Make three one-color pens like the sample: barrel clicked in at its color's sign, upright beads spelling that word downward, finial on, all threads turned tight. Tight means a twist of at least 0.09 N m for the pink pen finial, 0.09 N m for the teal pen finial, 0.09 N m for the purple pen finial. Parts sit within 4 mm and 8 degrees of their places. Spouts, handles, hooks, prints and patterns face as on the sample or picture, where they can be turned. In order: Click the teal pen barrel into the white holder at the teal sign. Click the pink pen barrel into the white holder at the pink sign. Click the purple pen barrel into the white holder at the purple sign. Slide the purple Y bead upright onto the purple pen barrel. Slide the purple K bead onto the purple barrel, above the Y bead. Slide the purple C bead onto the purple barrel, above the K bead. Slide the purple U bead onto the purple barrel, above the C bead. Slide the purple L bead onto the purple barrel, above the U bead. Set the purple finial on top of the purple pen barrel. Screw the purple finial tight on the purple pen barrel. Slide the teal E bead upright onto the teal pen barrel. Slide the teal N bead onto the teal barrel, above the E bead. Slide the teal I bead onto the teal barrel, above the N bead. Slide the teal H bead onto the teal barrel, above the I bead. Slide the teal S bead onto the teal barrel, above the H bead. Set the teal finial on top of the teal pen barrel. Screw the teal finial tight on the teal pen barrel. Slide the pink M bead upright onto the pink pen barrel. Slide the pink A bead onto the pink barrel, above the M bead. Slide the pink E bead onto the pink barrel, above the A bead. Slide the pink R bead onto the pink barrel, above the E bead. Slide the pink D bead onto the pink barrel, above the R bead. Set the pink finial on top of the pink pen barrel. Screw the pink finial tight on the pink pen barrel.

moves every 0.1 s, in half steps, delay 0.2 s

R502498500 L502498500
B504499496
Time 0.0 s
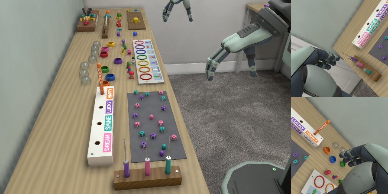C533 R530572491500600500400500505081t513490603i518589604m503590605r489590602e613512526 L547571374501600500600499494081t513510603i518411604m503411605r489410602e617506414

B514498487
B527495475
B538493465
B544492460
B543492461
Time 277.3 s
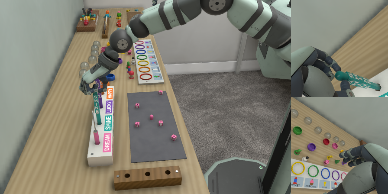C533 R520572552500600500412500547081t513490603i518589604m503590605r489590602e609514552 L457615422501600499596499527010t514477590i514444592m505463563r492466555e545537415

hold
Li500505500
Lt500503500i500505500
Lt500503500i500501500
Lt501499498i501502498m500500499
Lt501496498i501503497m500500497r500500498
hold
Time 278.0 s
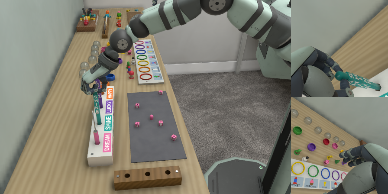C533 R520572552500600500412500547081t513490603i518589604m503590605r489590602e609514552 L457615422501600499596499527006t514476591i515450592m506463562r492466555e545537415

Li500504499m500500497r500500497
Lm500500497
Lt500497499r500500498
Lm500500497r500500498
Lr500500498
hold
Lm500499498r500499498
hold
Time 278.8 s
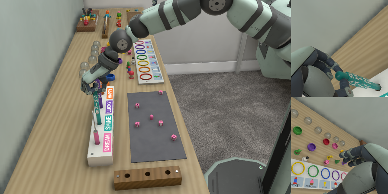C533 R520572552500600500412500547081t513490603i518589604m503590605r489590602e609514552 L457615422501600499596499527004t514474590i515451592m506463556r492466550e545537415

hold
hold
Lr500499499
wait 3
Lm500500501r500500501
Lt500501500i500497500m500500502
Lt500503500i500495500r500501502
Lm500500502r500501502
Lt501502500m500500502r500501502
Lm500500502r500500502
Lm500500502
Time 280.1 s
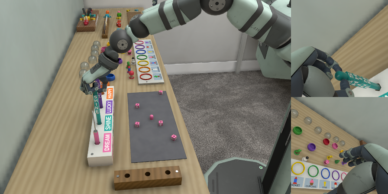C533 R520572552500600500412500547081t513490603i518589604m503590605r489590602e609514552 L457615422501600499596499527009t514476590i515447592m506462556r492465550e545537415

Lt501498500i500503500
Lt500495499i500506499m500500501r500500501
Lt500493498i501509498m500500501
Lt499493498i501508498r500500501
hold
Lt498495499
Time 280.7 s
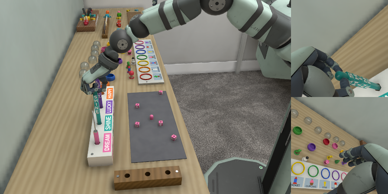C533 R520572552500600500412500547081t513490603i518589604m503590605r489590602e609514552 L457615422501600499596499527004t515474590i515451592m506463559r492465552e545537415

Li502506497
Lt497494498
Li503507497m500500501r500500501
Lt497493497i503507497
Lt497493498
Lt498492498
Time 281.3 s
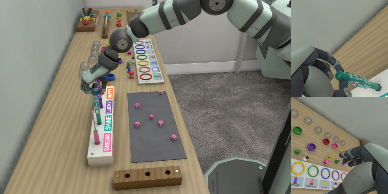C533 R520572552500600500412500547081t513490603i518589604m503590605r489590602e609514552 L457615422501600499596499527004t512473591i518451592m506463560r492465553e545537415

Lt497498500i502502500
Lt497501500i503499500
Lt496502499i503498500
Lt499503499i501497499
Lt503503500i497496500
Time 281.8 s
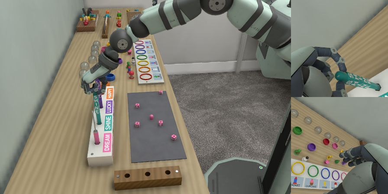C533 R520572552500600500412500547081t513490603i518589604m503590605r489590602e609514552 L457615422501600499596499527002t506472591i523452592m506463560r492465553e545537415

Lt509503500i493496500
Lt510503500i491496500
Lt508501500i494499500
Lt503498499i497504499
Lt501494499i500508499
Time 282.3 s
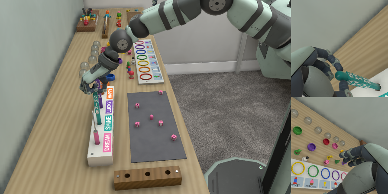C533 R520572552500600500412500547081t513490603i518589604m503590605r489590602e609514552 L457615422501600499596499527009t514476590i517446592m506463560r492465553e545537415

Lt500493498i501509498
Lt499494498
hold
Lt498495498i502506497
Lt497494498
Lt497494498i503506497
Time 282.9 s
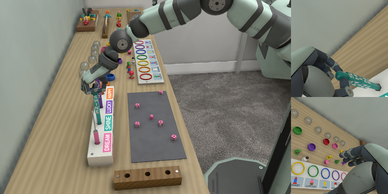C533 R520572552500600500412500547081t513490603i518589604m503590605r489590602e609514552 L457615422501600499596499527004t515473590i515451592m506463560r492465553e545537415

Lt497493498i503507497
Lt498493498
Lt498493498
Li499507498
Lt497500500i502501500
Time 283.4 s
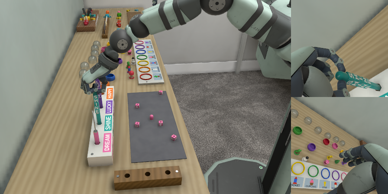C533 R520572552500600500412500547081t513490603i518589604m503590605r489590602e609514552 L457615422501600499596499527002t509472590i521452592m506463560r492465553e545537415

Lt496502500i503498500
Lt497503500i502497500
Lt502503500i499495500
Lt507503500i494495500
Lt510503500i491496500
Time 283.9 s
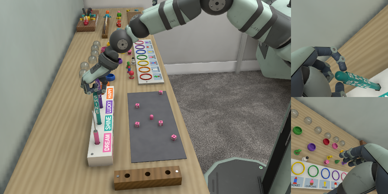C533 R520572552500600500412500547081t513490603i518589604m503590605r489590602e609514552 L457615422501600499596499527004t504473590i524451592m506463560r492465553e545537415

Lt508502500
Lt505499499i496502499
Lt502496499i499506499
Lt501493498i501509498
Lt499494499
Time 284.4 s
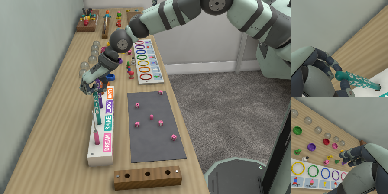C533 R520572552500600500412500547081t513490603i518589604m503590605r489590602e609514552 L457615422501600499596499527008t515475590i515447592m506463560r492465553e545537415

Li501506498
Lt498495499
Lt498494498i502506497
Lt497494498
Lt497494498i503507497
Lt497493498
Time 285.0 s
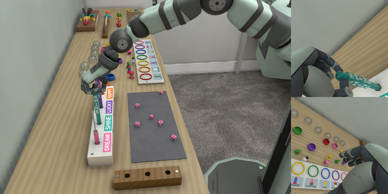C533 R520572552500600500412500547081t513490603i518589604m503590605r489590602e609514552 L457615422501600499596499527004t514473590i516451592m506463560r492465553e545537415

Li501507497
Lt499493498i500507497
Lt498499500i502502500
Lt496502500i503499500
Li503497500
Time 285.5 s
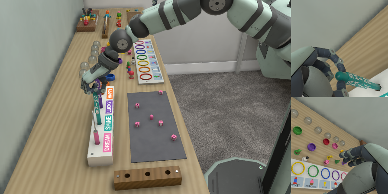C533 R520572552500600500412500547081t513490603i518589604m503590605r489590602e609514552 L457615422501600499596499527001t508471590i521452592m506463560r492465553e545537415

Lt500503499i501496499
Lt505503500i496495500
Lt509503500i492496500
Lt510503500i491497500
Lt506500499i494501499
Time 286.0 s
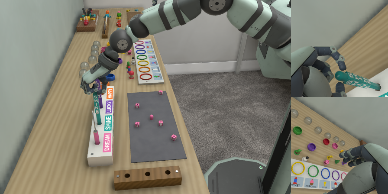C533 R520572552500600500412500547081t513490603i518589604m503590605r489590602e609514552 L457615422501600499596499527006t506474590i524449592m506463560r492465553e545537415

Lt503497499i498505499
Lt501494499i501508499
Lt499493499i501508498
hold
hold
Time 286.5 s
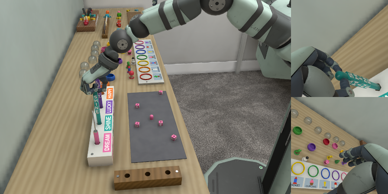C533 R520572552500600500412500547081t513490603i518589604m503590605r489590602e609514552 L457615422501600499596499527005t515474589i515450591m506463560r492465553e545537415

Lt498495498i502506497
Lt498494498
Lt497494498i503507498
Lt497493498i503507498
hold
Lt499493498i501507497
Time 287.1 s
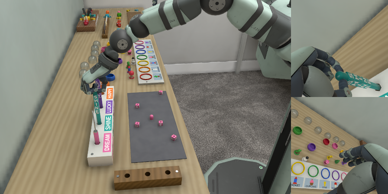C533 R520572552500600500412500547081t513490603i518589604m503590605r489590602e609514552 L457615422501600499596499527004t512473590i517451592m506463560r492465553e545537415

Lt498499500i502502499
Lt497501500i503500500
Lt496502500i503497500
Lt498502500
Lt503503499i498496499
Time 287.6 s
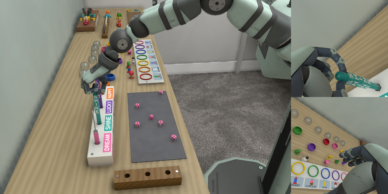C533 R520572552500600500412500547081t513490603i518589604m503590605r489590602e609514552 L457615422501600499596499527001t507472590i523453592m506463560r492465553e545537415

Lt508503500i493496500
Lt510503500i490496500
Lt508501500i493499500
Lt505498499i497503499
Lt502495499i500507499
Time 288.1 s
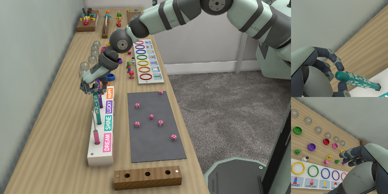C533 R520572552500600500412500547081t513490603i518589604m503590605r489590602e609514552 L457615422501600499596499527008t511475590i518447592m506463560r492465553e545537415

Lt500493498i501508498
Lt499494499i501507498
Lt498495499
Lt498495498
Lt497494498i502506497
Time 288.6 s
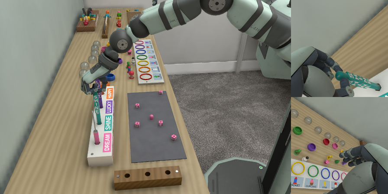C533 R520572552500600500412500547081t513490603i518589604m503590605r489590602e609514552 L457615422501600499596499527004t515474590i515451592m506463560r492465553e545537415

Lt497494498i503507497
Li503507497
Lt498493498
Li501507498
Lt499493498
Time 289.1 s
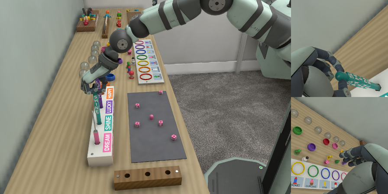C533 R520572552500600500412500547081t513490603i518589604m503590605r489590602e609514552 L457615422501600499596499527003t511473590i519452592m506463560r492465553e545537415

Lt497500500i503501500
Lt496502500i503497500
hold
Lt501503499i500496499
Lt506503499i496496499
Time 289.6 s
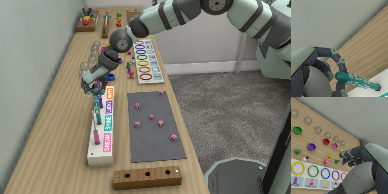C533 R520572552500600500412500547081t513490603i518589604m503590605r489590602e609514552 L457615422501600499596499527002t506472590i523453592m506463560r492465553e545537415

Lt510503500i492496500
Lt509502500i492497500
Lt506500500i495501500
Lt502496499i498506499
Lt500493498i500509498
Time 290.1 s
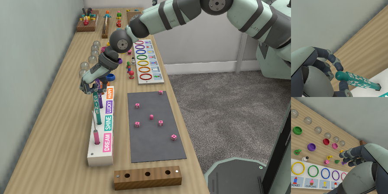C533 R520572552500600500412500547081t513490603i518589604m503590605r489590602e609514552 L457615422501600499596499527009t513476590i517447592m506463560r492465553e545537415

Lt499494499i501508498
hold
Lt498495499
Lt498494498i502506498
Lt497494498
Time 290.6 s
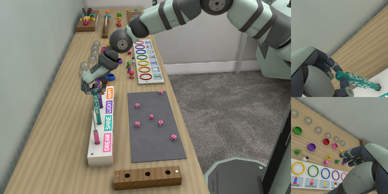C533 R520572552500600500412500547081t513490603i518589604m503590605r489590602e609514552 L457615422501600499596499527004t515474590i515451592m506463560r492465553e545537415

Li503506498
Lt498493498i503507497
Lt498493498
Lt499493498i500507497
Lt497499500i501501500
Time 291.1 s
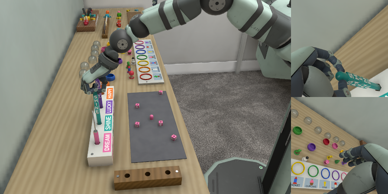C533 R520572552500600500412500547081t513490603i518589604m503590605r489590602e609514552 L457615422501600499596499527003t511473590i520452592m506463560r492465553e545537415

Lt496502500i502499500
Li503497500
Lt499503499i501496499
Lt504503499i497495499
Lt508503500i492496500
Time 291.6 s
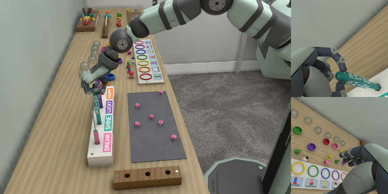C533 R520572552500600500412500547081t513490603i518589604m503590605r489590602e609514552 L457615422501600499596499527002t505472590i524452592m506463560r492465553e545537415

Lt510503500i491497500
Lt508501500i494500500
Lt504498499i498504499
Lt501494499i500507499
Lt500493499i501508499
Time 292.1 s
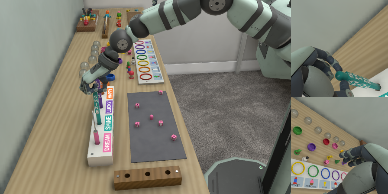C533 R520572552500600500412500547081t513490603i518589604m503590605r489590602e609514552 L457615422501600499596499527009t515476590i516447591m506463560r492465553e545537415

Lt499494499
Lt498495499i501506498
Li502506497
Lt497494498
Lt497494498i503506497
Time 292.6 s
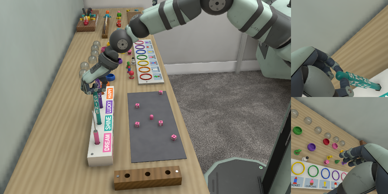C533 R520572552500600500412500547081t513490603i518589604m503590605r489590602e609514552 L457615422501600499596499527004t515473590i515451592m506463560r492465553e545537415

Li502507497
Lt498493497i502507497
Lt499493498
Lt499493498i500507497
Lt496500500i502500500
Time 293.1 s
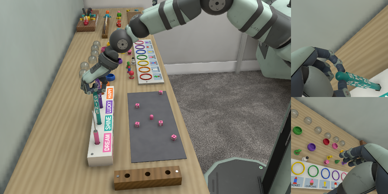C533 R520572552500600500412500547081t513490603i518589604m503590605r489590602e609514552 L457615422501600499596499527003t510472590i520452592m506463560r492465553e545537415

Lt496502500i503497500
Lt497503500
Lt502503500i499496500
Lt506503500i494496500
Lt510503500i491496500
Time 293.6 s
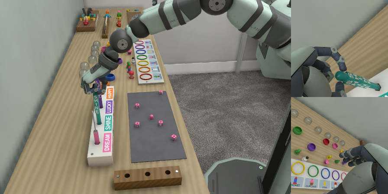C533 R520572552500600500412500547081t513490603i518589604m503590605r489590602e609514552 L457615422501600499596499527003t505473590i524451592m506463560r492465553e545537415

Lt509502500i493498500
Lt506499499i496502499
Lt502496499i499506499
Lt500493498i500509498
Lt499494499i501507498
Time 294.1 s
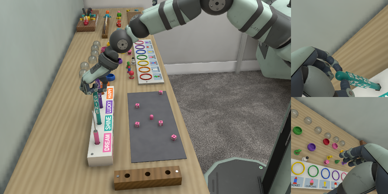C533 R520572552500600500412500547081t513490603i518589604m503590605r489590602e609514552 L457615422501600499596499527008t515476590i516447592m506463560r492465553e545537415

Lt498495499i501506498
hold
Lt497495498i502506497
Lt497494498i503506497
Lt497494498i503507497
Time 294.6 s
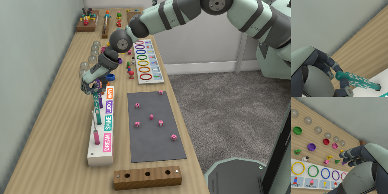C533 R520572552500600500412500547081t513490603i518589604m503590605r489590602e609514552 L457615422501600499596499527004t514473590i515451592m506463560r492465553e545537415

Lt497493498i502507497
Lt498493498i501507497
Lt499493498
Lt497499500i502502500
Lt496502500i503499500
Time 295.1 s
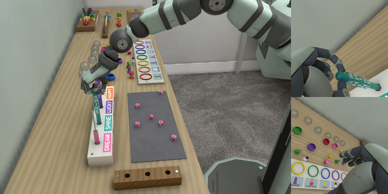C533 R520572552500600500412500547081t513490603i518589604m503590605r489590602e609514552 L457615422501600499596499527002t509472590i520452592m506463560r492465553e545537415

Li503497500
Lt500503500i501496500
Lt505503500i496495500
Lt509503500i492496500
Lt509502500i491497500
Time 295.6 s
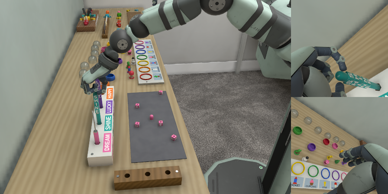C533 R520572552500600500412500547081t513490603i518589604m503590605r489590602e609514552 L457615422501600499596499527004t505473590i524450592m506463560r492465553e545537415

Lt507500499i495501499
Lt503497499i498505499
Lt501494498i500508498
Lt499493499i501508498
hold
